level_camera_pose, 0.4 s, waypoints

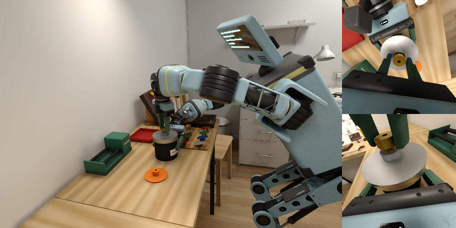R -50 428 821, -38 35 -86, -91 0 40, 103. L -49 339 822, -1 100 0, 52 0 -85, 40. Base. Camera 479, -2 32 95, 100 6 0
R488607455462535414409500540103 L488585455499600500552500415040 B500500500

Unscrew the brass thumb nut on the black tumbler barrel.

R487607455462535414409500541102 L488585455500600500468500405040
